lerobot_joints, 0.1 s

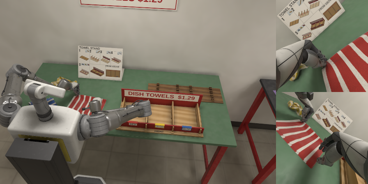R joints 52 47 -91 127 2 -78 97, 536 -78 75, 17 3 -98, 97 17 18, 30, tips 15 27 135, 26 74 135, 7 74 135, -11 44 71. L joints 83 43 -121 93 24 -35 111, 715 144 35, 2 0 -100, -99 15 -2, 0, tips 17 -44 135, 27 -55 136, 6 -49 134, -11 -47 60. Torso joints 765. Base. Camera -565 -500 1363, 71 6 -70, 10 -99 1
{"right_j1.pos": 52.5, "right_j2.pos": 46.6, "right_j3.pos": -90.8, "right_j4.pos": 126.8, "right_j5.pos": 1.7, "right_j6.pos": -78.4, "right_j7.pos": 97.4, "right_grip.pos": 29, "right_thumb_x.pos": 14.7, "right_thumb_y.pos": 27.5, "right_thumb_z.pos": 134.5, "right_index_x.pos": 25.8, "right_index_y.pos": 73.7, "right_index_z.pos": 135.2, "right_middle_x.pos": 7.0, "right_middle_y.pos": 73.7, "right_middle_z.pos": 135.4, "right_ring_x.pos": -11.1, "right_ring_y.pos": 43.9, "right_ring_z.pos": 71.3, "left_j1.pos": 82.5, "left_j2.pos": 43.1, "left_j3.pos": -121.1, "left_j4.pos": 92.6, "left_j5.pos": 23.7, "left_j6.pos": -35.5, "left_j7.pos": 110.5, "left_grip.pos": 0, "left_thumb_x.pos": 17.3, "left_thumb_y.pos": -43.5, "left_thumb_z.pos": 135.5, "left_index_x.pos": 26.8, "left_index_y.pos": -55.0, "left_index_z.pos": 136.0, "left_middle_x.pos": 5.9, "left_middle_y.pos": -48.6, "left_middle_z.pos": 133.7, "left_ring_x.pos": -10.6, "left_ring_y.pos": -46.8, "left_ring_z.pos": 60.3, "t1.pos": 765.2, "forward.pos": 0.0, "left.pos": 0.0, "turn_left.pos": 0.0}

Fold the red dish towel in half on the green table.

{"right_j1.pos": 52.5, "right_j2.pos": 46.6, "right_j3.pos": -90.8, "right_j4.pos": 126.8, "right_j5.pos": 1.7, "right_j6.pos": -78.4, "right_j7.pos": 97.4, "right_grip.pos": 29, "right_thumb_x.pos": 15.1, "right_thumb_y.pos": 27.5, "right_thumb_z.pos": 134.6, "right_index_x.pos": 25.5, "right_index_y.pos": 74.3, "right_index_z.pos": 135.2, "right_middle_x.pos": 6.5, "right_middle_y.pos": 74.1, "right_middle_z.pos": 134.9, "right_ring_x.pos": -11.1, "right_ring_y.pos": 44.1, "right_ring_z.pos": 71.1, "left_j1.pos": 82.0, "left_j2.pos": 42.8, "left_j3.pos": -120.8, "left_j4.pos": 92.1, "left_j5.pos": 23.5, "left_j6.pos": -35.8, "left_j7.pos": 110.8, "left_grip.pos": 0, "left_thumb_x.pos": 19.2, "left_thumb_y.pos": -59.3, "left_thumb_z.pos": 130.3, "left_index_x.pos": 23.6, "left_index_y.pos": -45.9, "left_index_z.pos": 132.5, "left_middle_x.pos": 5.8, "left_middle_y.pos": -46.0, "left_middle_z.pos": 132.2, "left_ring_x.pos": -10.6, "left_ring_y.pos": -46.1, "left_ring_z.pos": 60.6, "t1.pos": 765.2, "forward.pos": 0.0, "left.pos": 0.1, "turn_left.pos": 0.0}
